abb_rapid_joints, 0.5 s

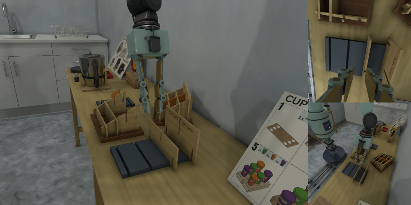R joints 13 55 100 137 -29 -65, 807 -290 166, -1 -33 -94, 100 0 -2, 30. Torso joints 271. Base. Camera 533 -879 440, 39 84 -38, 91 -41 4
MoveAbsJ [12.7,54.6,99.5,137.3,-29.1,-64.7], vmax, fine, tool0;
g_MoveTo 29.5;
Set_torso [271.1];
Set_base [0.0,0.0,0.0];

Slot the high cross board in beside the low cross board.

MoveAbsJ [14.5,58.6,96.1,131.7,-27.8,-61.3], vmax, fine, tool0;
